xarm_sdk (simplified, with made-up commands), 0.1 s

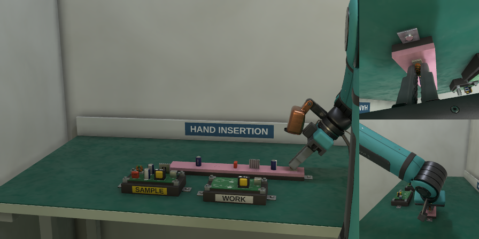R 461 234 40, -16 64 -75, -97 -24 0, 7. Camera -851 -83 491, 87 44 -24, 44 -90 -2
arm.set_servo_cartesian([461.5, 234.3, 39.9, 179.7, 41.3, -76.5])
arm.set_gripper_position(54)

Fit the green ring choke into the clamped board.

arm.set_servo_cartesian([461.4, 234.3, 44.8, 179.8, 41.3, -76.5])
arm.set_gripper_position(0)
